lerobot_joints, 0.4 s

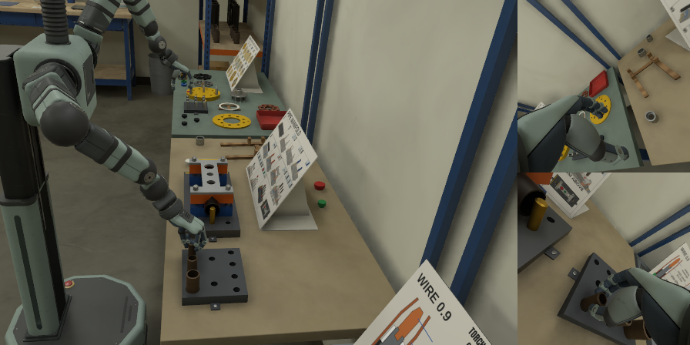R joints 118 73 21 115 19 35 -52, 432 -395 63, 0 -1 -100, 96 -27 0, 15, tips 13 25 104, 20 53 105, 5 53 105, -9 34 53. L joints 157 15 -38 129 -13 12 -14, 409 428 253, 0 0 -100, -91 -41 0, 62, tips 13 -2 105, 20 -77 106, 6 -77 105, -8 -34 55. Torso joints 820. Base. Camera 398 -1370 808, 18 87 -46, 98 -16 8
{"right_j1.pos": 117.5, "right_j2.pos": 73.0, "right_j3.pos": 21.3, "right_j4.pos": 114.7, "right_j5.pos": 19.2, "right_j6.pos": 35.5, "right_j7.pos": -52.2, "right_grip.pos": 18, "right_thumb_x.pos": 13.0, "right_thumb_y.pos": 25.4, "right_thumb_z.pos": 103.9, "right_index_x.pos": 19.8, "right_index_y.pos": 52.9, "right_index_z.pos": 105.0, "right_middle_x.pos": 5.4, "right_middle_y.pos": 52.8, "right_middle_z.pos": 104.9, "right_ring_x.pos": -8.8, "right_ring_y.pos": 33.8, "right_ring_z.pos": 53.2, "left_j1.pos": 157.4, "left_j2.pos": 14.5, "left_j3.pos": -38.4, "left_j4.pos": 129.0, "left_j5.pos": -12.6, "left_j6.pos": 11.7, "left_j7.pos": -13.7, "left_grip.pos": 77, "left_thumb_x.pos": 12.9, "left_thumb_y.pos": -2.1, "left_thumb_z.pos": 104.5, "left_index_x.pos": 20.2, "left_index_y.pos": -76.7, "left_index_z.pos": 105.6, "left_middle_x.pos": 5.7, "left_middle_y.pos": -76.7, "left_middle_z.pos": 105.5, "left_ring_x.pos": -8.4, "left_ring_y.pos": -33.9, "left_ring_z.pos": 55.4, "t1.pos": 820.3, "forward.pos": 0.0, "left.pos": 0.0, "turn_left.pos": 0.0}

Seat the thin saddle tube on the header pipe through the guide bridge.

{"right_j1.pos": 127.7, "right_j2.pos": 78.3, "right_j3.pos": 22.4, "right_j4.pos": 118.5, "right_j5.pos": 31.3, "right_j6.pos": 34.5, "right_j7.pos": -51.0, "right_grip.pos": 0, "right_thumb_x.pos": 13.0, "right_thumb_y.pos": 35.4, "right_thumb_z.pos": 101.9, "right_index_x.pos": 18.9, "right_index_y.pos": 46.9, "right_index_z.pos": 104.0, "right_middle_x.pos": 5.3, "right_middle_y.pos": 48.1, "right_middle_z.pos": 103.3, "right_ring_x.pos": -8.8, "right_ring_y.pos": 33.8, "right_ring_z.pos": 50.4, "left_j1.pos": 157.4, "left_j2.pos": 14.6, "left_j3.pos": -38.4, "left_j4.pos": 129.0, "left_j5.pos": -12.6, "left_j6.pos": 11.8, "left_j7.pos": -13.8, "left_grip.pos": 77, "left_thumb_x.pos": 13.1, "left_thumb_y.pos": -2.2, "left_thumb_z.pos": 104.5, "left_index_x.pos": 20.2, "left_index_y.pos": -76.5, "left_index_z.pos": 105.6, "left_middle_x.pos": 5.6, "left_middle_y.pos": -76.6, "left_middle_z.pos": 105.4, "left_ring_x.pos": -8.4, "left_ring_y.pos": -33.9, "left_ring_z.pos": 54.9, "t1.pos": 820.7, "forward.pos": -0.1, "left.pos": 0.0, "turn_left.pos": 0.0}
